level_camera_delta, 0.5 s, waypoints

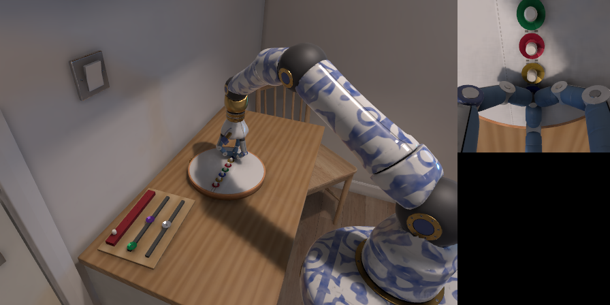R 33 596 823, 0 100 0, -62 0 78, 5, tips 0 -11 131, 9 5 131, -9 5 131. Base. Camera 626, 2 58 82, 100 -3 0

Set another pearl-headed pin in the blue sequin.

R501501500500500500505t500497500i502501500m498501500 B500500500
